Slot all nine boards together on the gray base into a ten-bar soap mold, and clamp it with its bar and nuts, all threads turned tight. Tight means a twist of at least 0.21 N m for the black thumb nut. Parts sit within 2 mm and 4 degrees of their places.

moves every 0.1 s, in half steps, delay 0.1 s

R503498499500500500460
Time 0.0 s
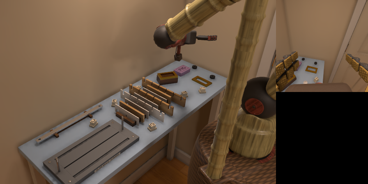C534 R571621535562529573578482441132e591534434

R503498499497500501460
R500498500493498501460
R495500502486494502500
R488504501479488502500
R483508502470484502460
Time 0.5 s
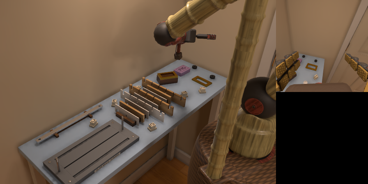C534 R569621536558537572581476446122e593532432

R479510502462478503460
R475512505458474503460
R475512505457470505460
R472514506458468508460
R472514506461466507460
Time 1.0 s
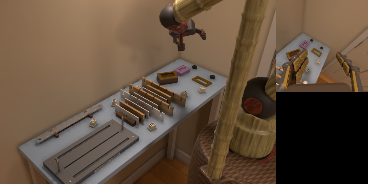C534 R562626537540564565591465479077e598527428

R473514504462462508460
R473514504464460509460
R471516503468458510460
R471518503471458512500
R471520503473456513500
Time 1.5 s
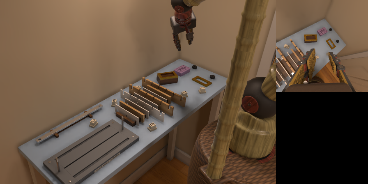C534 R553631538512585551593473523031e599522428

R473520504475454514500
R473522504478452516500
R472520506482454518500
R472524506486458518500
R472532506489464517500
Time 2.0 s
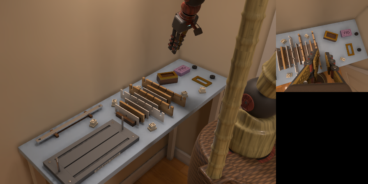C534 R545637540482592534578493562018e595520434

R477538506494472512500
R480534508497480510500
R488528505
R494520504499496502500
R498512499
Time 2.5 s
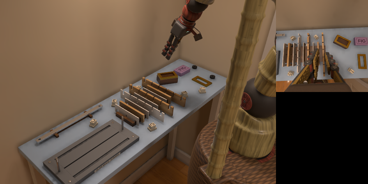C534 R540645543471592527569500573018e592522443

hold
hold
hold
hold
hold
R504494497
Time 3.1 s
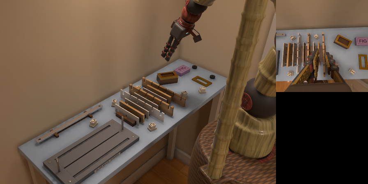C534 R540646543471592527568500573018e592523444

hold
hold
hold
hold
R503502499
R503512499e498518504
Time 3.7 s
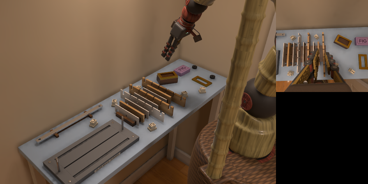C534 R540646542471592527568500573018e592522444

R503528499e498534504
R504542497e498546504
R503548499e498548508
R503552499e497550510
R503548499e496550507
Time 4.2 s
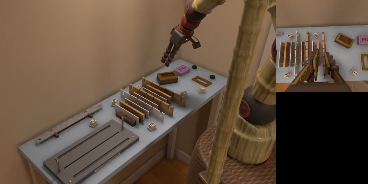C534 R540656542471592527568500573018e592533444

R503544499e498548504
R503540499e498548504
R503542499e498548504
R503544499e497548505
R503542499e497546505
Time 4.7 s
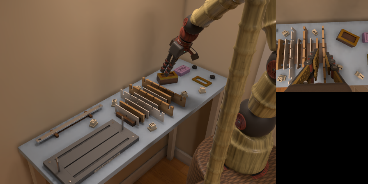C534 R540669543471592527568500573018e592546444

R503534499e499542502
R501520498e501534498
R501506498
hold
hold
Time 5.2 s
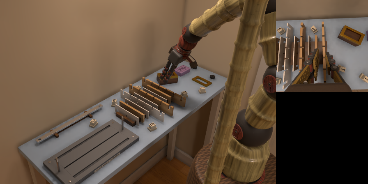C534 R540675542471592527568500573018e592553443

hold
hold
R502504501
R502514505
R499530511
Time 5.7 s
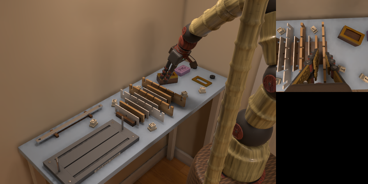C534 R540676543471592527568500573018e592553445

R497542514
R495548513501502503500
R497548510
R500540504
R501532503
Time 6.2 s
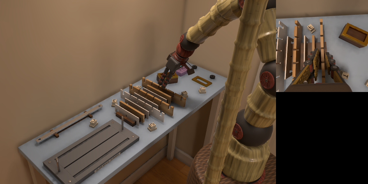C534 R539689546470592527569501572018e588557453

R502522501
R503512499
hold
hold
R503498499
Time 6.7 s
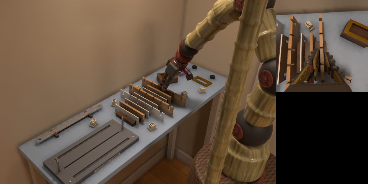C534 R539693547470591528569501572018e588559455

hold
R503498499500500500482
hold
hold
hold
hold
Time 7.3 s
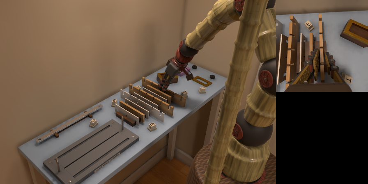C534 R539693547470591528569501572014e588559456

hold
hold
hold
R501494498
R501484498
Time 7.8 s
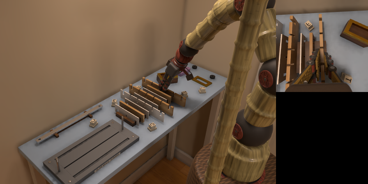C534 R539693547470591528569501572010e588559455

R501470498
R500444496
R494424490501496498500
R477422475500486496500
R458438456498476495500
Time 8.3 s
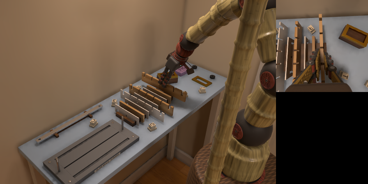C534 R537681545471592528567499574010e590554447

R440462438496468494500
R428482425495462493500
R422494420495458493500
R420496419496456495500
R421496417495456497500
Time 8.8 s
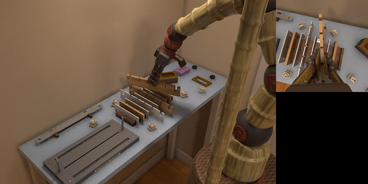C534 R519674528471594515541498591010e588552443

R421494417495456497500
R420494419496456500500
R420496419495456502500
R421496417494456504500
R420494419495456504500
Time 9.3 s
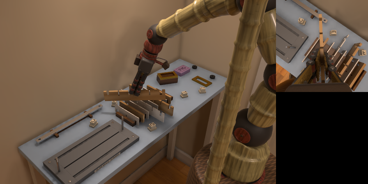C534 R498674506470595500503501600010e582553443

R420494419495454504500
R420494416495456506500
R421496417494456508500
R421496417495456509500
R420494419496456512500
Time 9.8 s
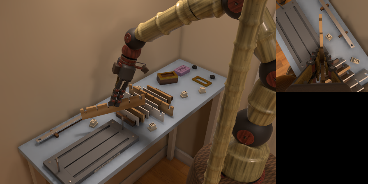C534 R477674485470594485463503593010e572555445

R420494419496458512500
R424496420495460513500
R428500425494462512500
R444510442495470511500
R464522461497480510500
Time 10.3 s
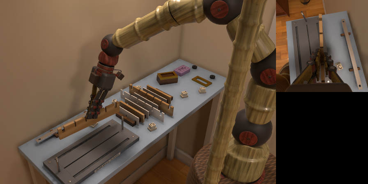C534 R457674465470591471432502574010e559560446

R483536480499490506500
R496540494
R502534501499500502500
R502522501
hold
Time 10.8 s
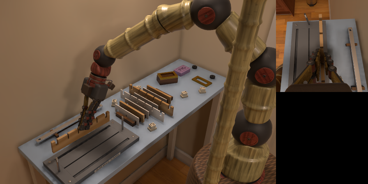C534 R453683461469590468428500569010e555564447

R503500499
hold
hold
R505506498
R507514499
R505516498
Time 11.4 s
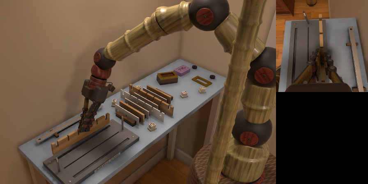C534 R453686461469590468428500569010e554564447

R502510501
R502506501
R503502499
R504500497
R504500497
